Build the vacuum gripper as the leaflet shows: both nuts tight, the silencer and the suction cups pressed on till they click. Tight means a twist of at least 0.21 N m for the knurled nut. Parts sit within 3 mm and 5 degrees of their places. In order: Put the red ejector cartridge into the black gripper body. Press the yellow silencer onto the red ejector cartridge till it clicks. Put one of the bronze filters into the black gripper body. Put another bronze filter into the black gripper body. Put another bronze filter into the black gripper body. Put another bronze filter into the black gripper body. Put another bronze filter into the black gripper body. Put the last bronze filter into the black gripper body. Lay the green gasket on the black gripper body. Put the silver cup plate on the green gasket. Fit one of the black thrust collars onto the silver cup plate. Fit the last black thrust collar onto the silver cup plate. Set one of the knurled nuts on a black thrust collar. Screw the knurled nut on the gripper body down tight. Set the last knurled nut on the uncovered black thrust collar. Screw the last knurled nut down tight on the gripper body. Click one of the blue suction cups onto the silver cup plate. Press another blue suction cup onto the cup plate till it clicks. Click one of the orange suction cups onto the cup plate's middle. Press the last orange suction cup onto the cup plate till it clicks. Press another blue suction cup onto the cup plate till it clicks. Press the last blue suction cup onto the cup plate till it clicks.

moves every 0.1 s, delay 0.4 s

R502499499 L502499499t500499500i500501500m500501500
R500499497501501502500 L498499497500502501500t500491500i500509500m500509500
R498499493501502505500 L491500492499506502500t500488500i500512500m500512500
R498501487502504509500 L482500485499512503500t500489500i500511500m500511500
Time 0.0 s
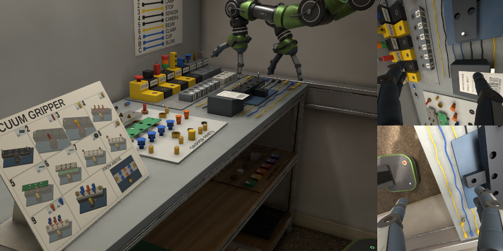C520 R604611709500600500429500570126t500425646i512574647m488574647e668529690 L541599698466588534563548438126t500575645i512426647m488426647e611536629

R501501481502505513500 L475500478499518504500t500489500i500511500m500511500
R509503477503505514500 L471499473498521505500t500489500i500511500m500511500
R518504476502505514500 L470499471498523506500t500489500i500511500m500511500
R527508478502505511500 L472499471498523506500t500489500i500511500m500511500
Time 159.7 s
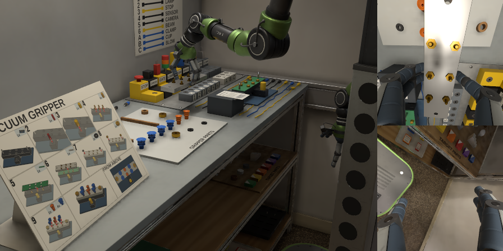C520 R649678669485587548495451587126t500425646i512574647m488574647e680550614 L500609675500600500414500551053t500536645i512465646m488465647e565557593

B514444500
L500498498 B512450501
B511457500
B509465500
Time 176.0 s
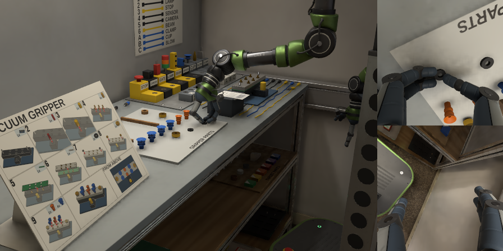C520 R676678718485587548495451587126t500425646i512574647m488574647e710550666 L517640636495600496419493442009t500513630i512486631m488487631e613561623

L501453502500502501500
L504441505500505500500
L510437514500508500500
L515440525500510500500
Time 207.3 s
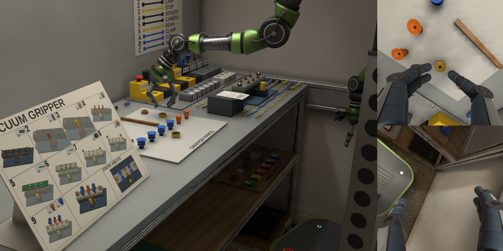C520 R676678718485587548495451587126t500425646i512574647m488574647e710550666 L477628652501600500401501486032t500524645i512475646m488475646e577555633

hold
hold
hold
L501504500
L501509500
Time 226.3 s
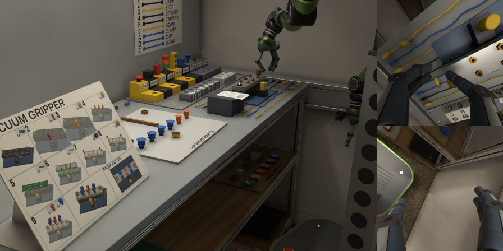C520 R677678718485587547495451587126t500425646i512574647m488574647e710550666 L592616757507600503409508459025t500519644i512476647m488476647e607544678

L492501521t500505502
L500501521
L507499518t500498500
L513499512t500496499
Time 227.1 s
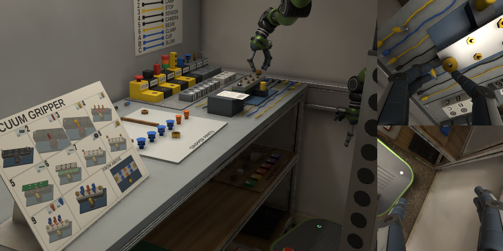C520 R676678718485587547495451587126t500425646i512574647m488574647e710550666 L586616765507600503409508458037t500530647i512476647m488476647e604537687

L513501480
L506500477
L500500477t500502501
L493499481t500503501
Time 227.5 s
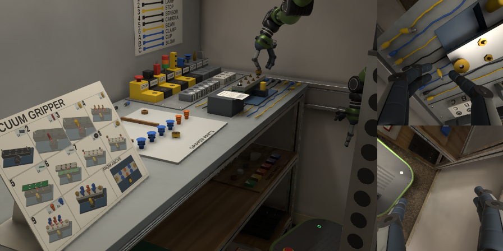C520 R676678718485587547495451587126t500425646i512574647m488574647e710550666 L591616766507600504409508459030t500524645i512476647m488476647e606535689

L487500485
L483500491t500506502
L480500498t500507502
L480500505499500502500t500508502
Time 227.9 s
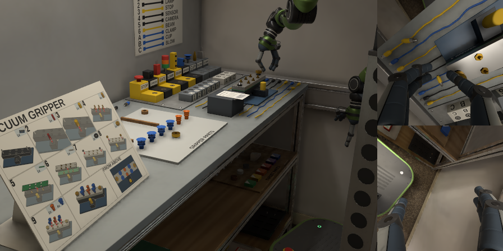C520 R677678718485587547495451587126t500425646i512574647m488574647e710550666 L594616760507600504409508459027t500521644i512476647m488476647e608542681

L482501512499500504500t500509502
L487502512t500508502
hold
Lt500501500
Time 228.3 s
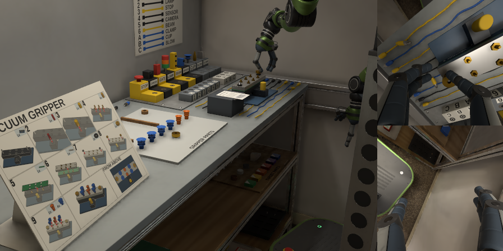C520 R677678718485587548495451587126t500425646i512574647m488574647e710550666 L589616756507600503410508458027t500521645i512476647m488476647e606544677

L500499500t500498500
L501498498500500501500t500496499
Lt500495499
Lt500494499
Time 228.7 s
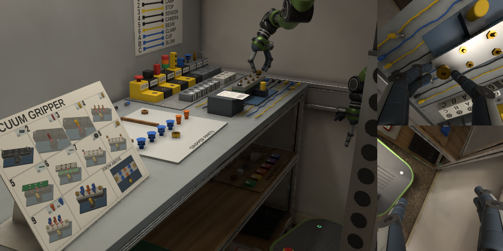C520 R676678718485587547495451587126t500425646i512574647m488574647e710550666 L585617760504600502409505458037t500530647i512476647m488476647e605541682

Lt500494499
Lt500494499
L501499498t500494498
L501499501501500499500t500494498
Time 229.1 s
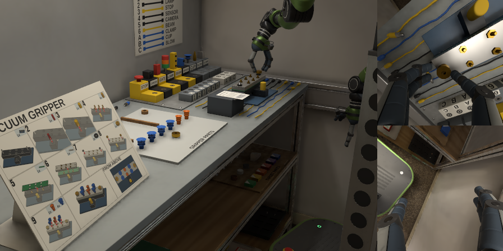C520 R676678718485587547495451587126t500425646i512574647m488574647e710550666 L585617760503600502409504458035t500529646i512476647m488476647e605541682

L500499507502500497500t500494498
L502498514502500496500t500494498
L505498517t500493498
L511499516
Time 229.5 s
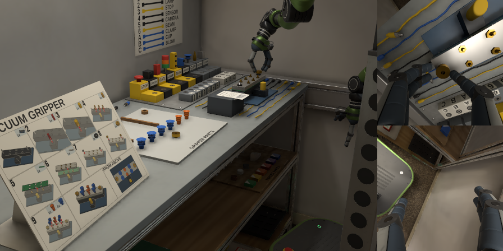C520 R676678718485587547495451587126t500425646i512574647m488574647e710550666 L584617760503600501409504458033t500527646i512476647m488476647e605541682

L516500511t500493499
L519500504
L520500496
L518501489t500498500
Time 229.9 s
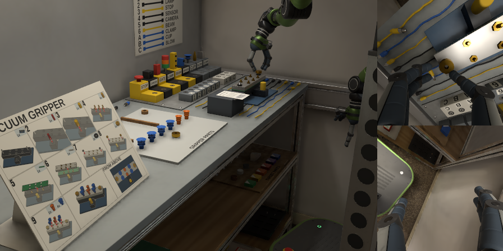C520 R676678718485587548495451587126t500425646i512574647m488574647e710550666 L584616764506600503409507458032t500526645i512476647m488476647e604538685

L515501483500500499500t500500501
L509500480t500503501
L503499480t500505501
L496500481
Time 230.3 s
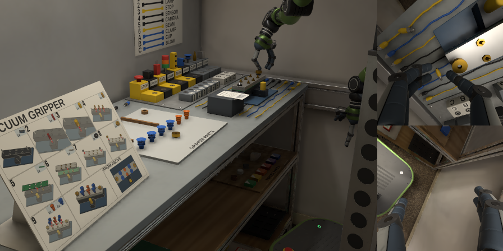C520 R677678718485587547495451587126t500425646i512574647m488574647e710550666 L590616766507600503409507458027t500520644i512476647m488476647e606536688

L490500483t500506501
L487500485t500506501
L486499486t500507501
L483500493500500501500t500507501
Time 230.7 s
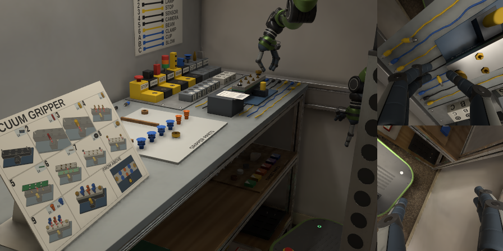C520 R677678718485587547495451587126t500425646i512574647m488574647e710550666 L593616761507600504409508459026t500520645i512476647m488476647e608541682

L478500506499500503500t500503501
L479500513498500504500t500499500
L486500512
Lt500498500
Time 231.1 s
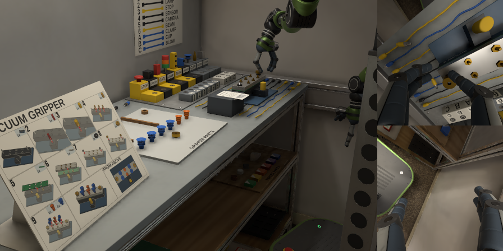C520 R677678718485587547495451587126t500425646i512574647m488574647e710550666 L590617756507600503409508459030t500524645i512476647m488476647e607545676

hold
Lt500499500
hold
hold
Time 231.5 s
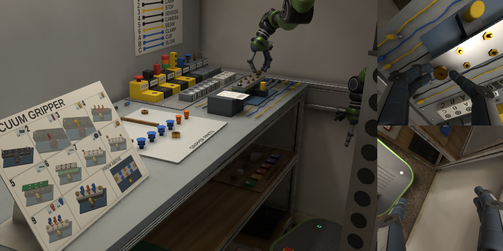C520 R676678718485587547495451587126t500425646i512574647m488574647e710550666 L583617758504600501409504458032t500526646i512476647m488476647e605542681

L500499499
L501499500
L504499501
L505499505501500499500
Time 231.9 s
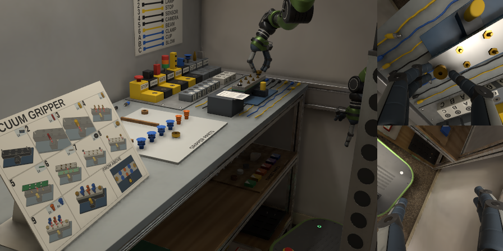C520 R677678718485587547495451587126t500425646i512574647m488574647e710550666 L583617759504600501409504458032t500525646i512476647m488476647e605542681

L503498511502500497500
L503498515502500496500
L505499517t500496499
L510499515
L516500510t500495499
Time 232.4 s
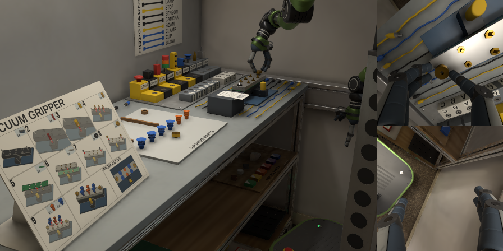C520 R676678718485587547495451587126t500425646i512574647m488574647e710550666 L584617759504600501409504458032t500526646i512476647m488476647e605541682

L519500503t500494499
L520500496
L520500491t500495499
L519501489t500497499
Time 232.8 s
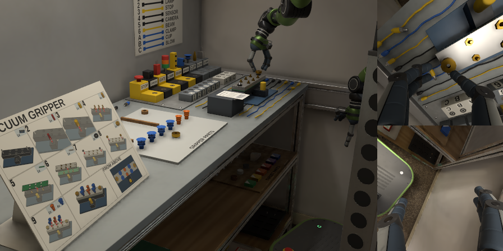C520 R676678718485587547495451587126t500425646i512574647m488574647e710550666 L585617764507600503409508458034t500528646i512476647m488476647e604536687

L515500484
L508499475t500502501
L496499469t500503501
L481500471
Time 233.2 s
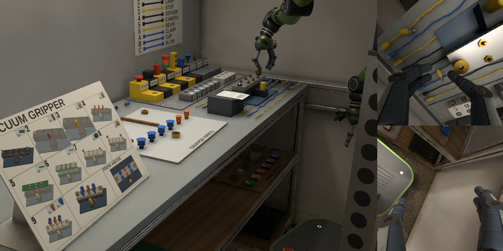C520 R677678718485587547495451587126t500425646i512574647m488574647e710550666 L591617766507600503409508459028t500522645i512476647m488476647e607536688

L471500484500500501500t500502500
L468500502499500503500
L474500512498500504500
L485500512
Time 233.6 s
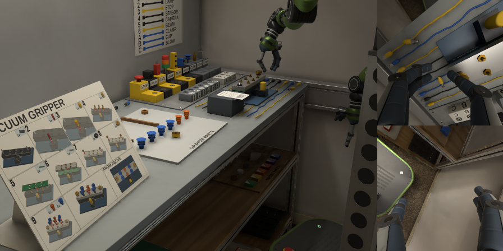C520 R677678718485587547495451587126t500425646i512574647m488574647e710550666 L595617759507600503409508458029t500523645i512476647m488476647e608543680

hold
hold
hold
hold
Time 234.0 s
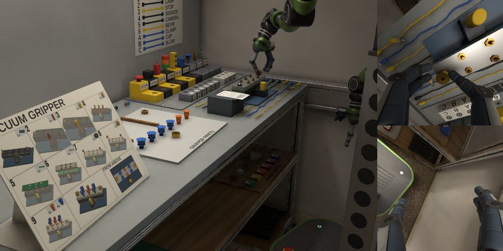C520 R676678718485587548495451587126t500425646i512574647m488574647e710550666 L586617756506600503409506458031t500525645i512476647m488476647e605543679

hold
hold
hold
L500500499
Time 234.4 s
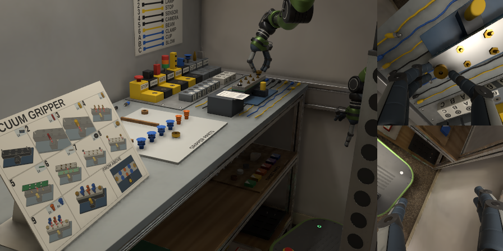C520 R677678718485587547495451587126t500425646i512574647m488574647e710550666 L583617759504600501409504458031t500525645i512476647m488476647e605542681

hold
hold
hold
L500502499t500501500i500499500m500499500
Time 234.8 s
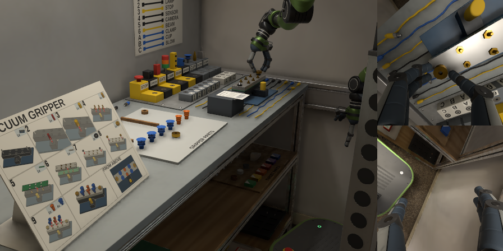C520 R676678718485587547495451587126t500425646i512574647m488574647e710550666 L583617759504600501409504458031t500525645i512476647m488476647e605541681

L500504500500496500500
L500504500499477500500
L500501500499459499500
L499499499499461500500
L499498498499476500500
hold
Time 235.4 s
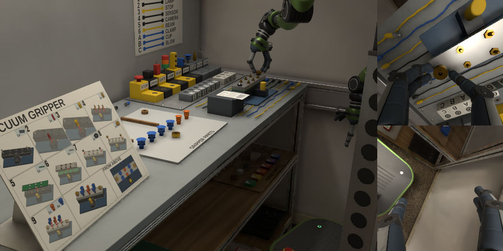C520 R676678718485587547495451587126t500425646i512574647m488574647e710550666 L583618759504600501410504458032t500525645i512476647m488476647e605541682

hold
hold
L500499499
hold
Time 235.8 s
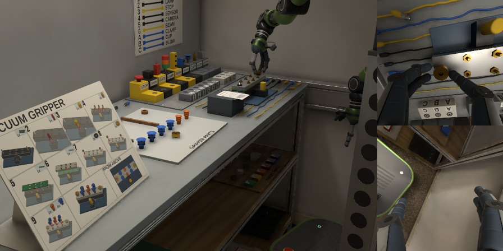C520 R676678718485587547495451587126t500425646i512574647m488574647e710550666 L583618759503600502432504427033t500526645i512476647m488475647e602534690

hold
hold
L501500498499500502500t500495500i500505500m500505500
L501500498499504504500
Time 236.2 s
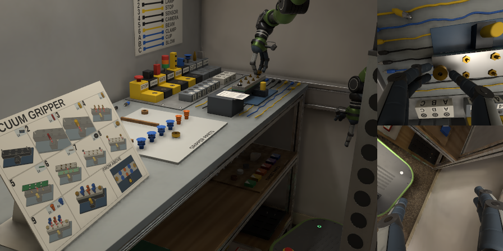C520 R677678718485587547495451587126t500425646i512574647m488574647e710550666 L583618759503600502434504425033t500526645i512476647m488475647e602534690

L501500499499523504500t500495500i500505500m500505500
L501500499500546502500t500501500i500505500m500506500
L501500499500563501500i500505500m500505500
L500499498500570501500i500505500m500505500
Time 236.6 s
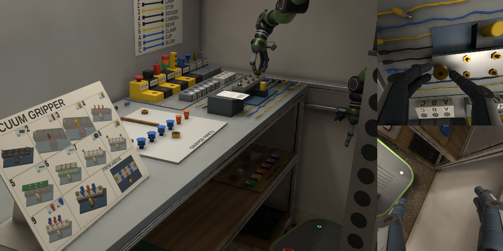C520 R676678718485587547495451587126t500425646i512574647m488574647e710550666 L583618759503600501434503425032t500525645i512476647m488476647e602533690

L500499497500571501500i500506500m500506500
L499499497500572501500t500498500i500501500m500501500
L499499497501572500500t500494498i500504498m500503498
L498499498501572500500t500490497i500508496m500505497
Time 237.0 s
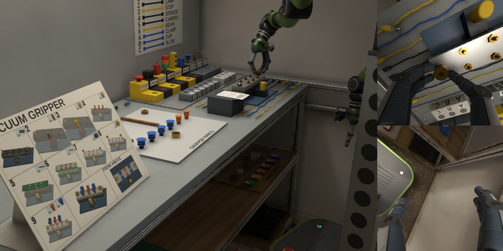C520 R676678718485587547495451587126t500425646i512574647m488574647e710550666 L583619759501600500409501458024t500524646i512482647m488483647e605540683

L498499499502569500500t500489496i500509496m500508496
L499498499502565500500t500491497i500507497m500507497
L499498500503549500500t500497499i500503499m500503499
L499498500t500501500i500499500m500499500
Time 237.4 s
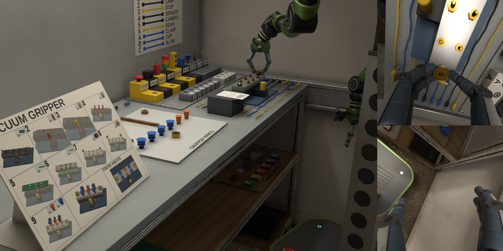C520 R677678718485587547495451587126t500425646i512574647m488574647e710550666 L584619759501600498408501538022t500524646i512483647m488485647e606550668

L499498500502497500500t500503500i500498500m500498500
L499498500500469500500t500504500i500497500m500497500
L500499500500448499500t500505500i500497500m500497500
L501500500500436500500t500502500
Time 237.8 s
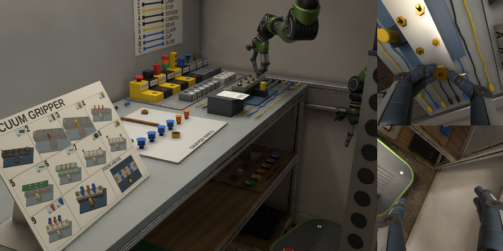C520 R676678718485587547495451587126t500425646i512574647m488574647e710550666 L584619759500600499458501591020t500522645i512484646m488485646e604554658

L500500500501438501500t500498500i500496500m500496500
L500498501501450501500t500498501i500496500m500495500
L500499499500502500500
hold
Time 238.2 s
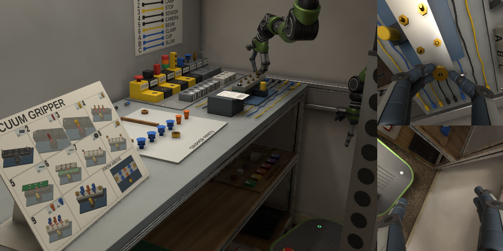C520 R676678718485587547495451587126t500425646i512574647m488574647e710550666 L583618759500600499441501581027t500526645i512481647m488482646e605554660

hold
L500499498
hold
Lt500501500i500499500m500499500
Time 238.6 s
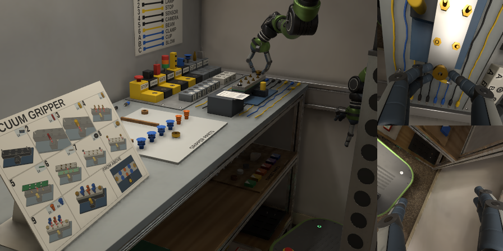C520 R677678718485587547495451587126t500425646i512574647m488574647e710550666 L583618759501600500408501539031t500525646i512477647m488477647e606551667

L501500500500486500500
L501500499500467500500
L500499499500450500500
L500499499499442500500
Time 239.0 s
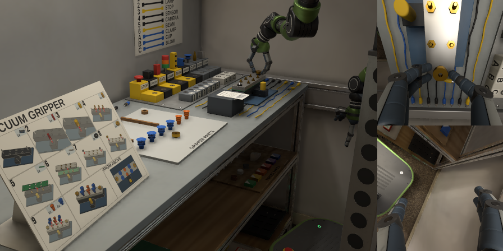C520 R676678718485587548495451587126t500425646i512574647m488574647e710550666 L583619759501600500416501555031t500525646i512476647m488476647e606552664

L499498500499439501500
L500498500499438501500
L500498500499438501500
L499499499499439500500
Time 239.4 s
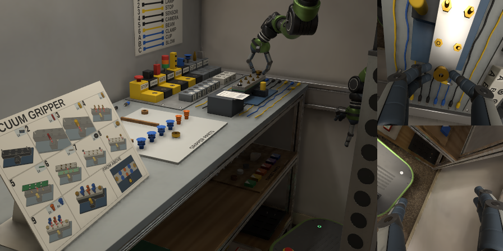C520 R676678718485587547495451587126t500425646i512574647m488574647e710550666 L584619759502600500404501528033t500526646i512475647m488476647e606550668

L499498498499453500500
L499498497499472500500
hold
hold
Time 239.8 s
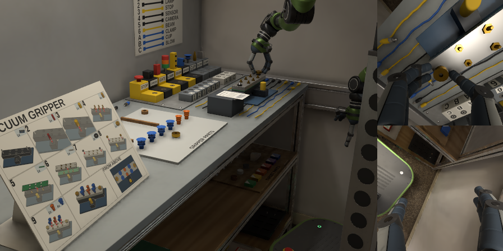C520 R677678718485587547495451587126t500425646i512574647m488574647e710550666 L584619759501600500409501459033t500526646i512475647m488475647e605541683

hold
L500499499
hold
hold
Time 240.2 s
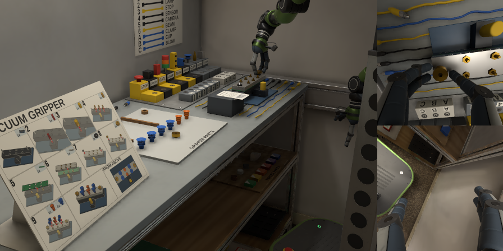C520 R676678718485587547495451587126t500425646i512574647m488574647e710550666 L583619759501600500433501426033t500526646i512475647m488475647e603533691

L500499499500500501500t500494500i500506500m500505500
L499498500500504501500
L500498500500523501500t500494500m500505500
L500499500501546500500t500499500i500506500m500505500
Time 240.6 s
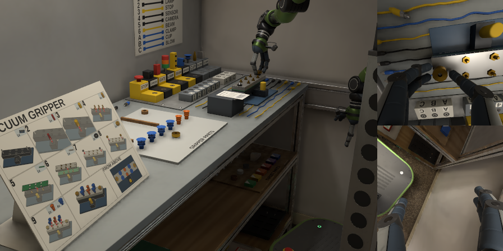C520 R677678718485587547495451587126t500425646i512574647m488574647e710550666 L583619759501600500434501425033t500526646i512475647m488475647e603532691

L501500499501563500500t500500499i500506500m500505500
L500499498501568501500i500506500m500505500
L500499498500493500500i500501499m500505500
Lt500498499i500502499m500501500
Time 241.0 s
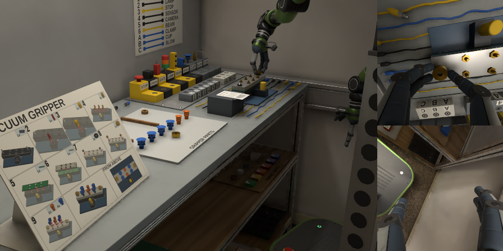C520 R676678718485587547495451587126t500425646i512574647m488574647e710550666 L583619759500600500432500427026t500523646i512480647m488479647e603533691

Lt500495499i500504499m500502499
Li500504499
hold
Lt500497499
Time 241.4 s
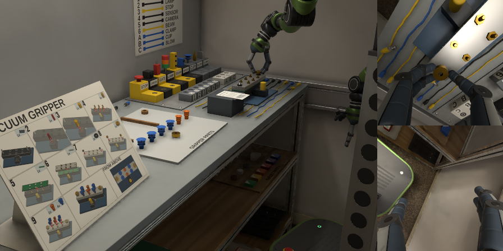C520 R677678718485587547495451587126t500425646i512574647m488574647e710550666 L584619759501600500402501482023t500524646i512484647m488484647e606544678

Lt500499500i500501500m500501500
Lt500501500i500499500m500499500
Lt500502500i500498500m500498500
Lt500504500i500497500m500496500
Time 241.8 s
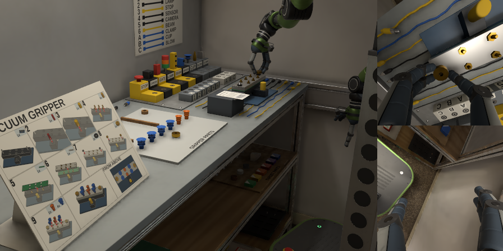C520 R676678718485587547495451587126t500425646i512574647m488574647e710550666 L583619759501600500412501452021t500523646i512484647m488485646e605539685

Lt500505500i500496500m500495500
L500499499t500503500i500492499m500493500
Lt500499500i500494499
Li500497500
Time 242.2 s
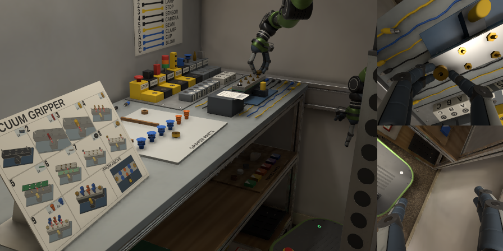C520 R676678718485587547495451587126t500425646i512574647m488574647e710550666 L583619759501600500412501452024t500524646i512482647m488483647e605539685

Li500499500
hold
hold
L500499499500498500500
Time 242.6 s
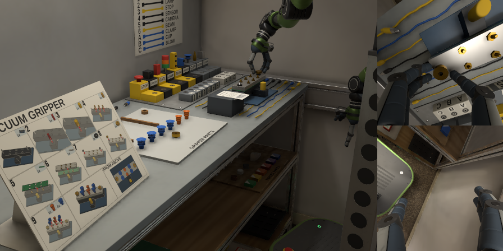C520 R676678718485587547495451587126t500425646i512574647m488574647e710550666 L583619759501600500412501452033t500527646i512475647m488477647e605538685

L500499499500482500500
L500499499500465500500
L500499498500466500500
L500499498499478500500
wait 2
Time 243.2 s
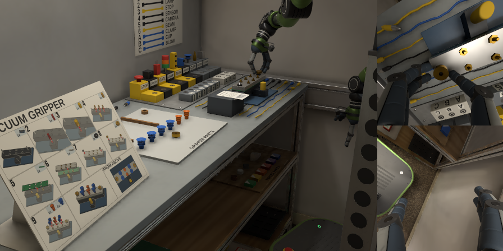C520 R676678718485587547495451587126t500425646i512574647m488574647e710550666 L583619759501600500415501448033t500525646i512475647m488476647e604537686

hold
hold
hold
hold
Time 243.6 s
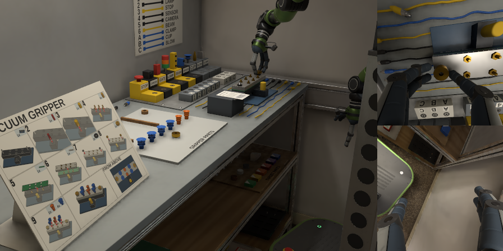C520 R676678718485587547495451587126t500425646i512574647m488574647e710550666 L583619759501600500435501424033t500526646i512475647m488476647e603531692

L500499497500501501500
L500499495501502502500
L501499495t500494500i500505500m500505500
hold
L501499498500500500500t500494500i500505500m500505500
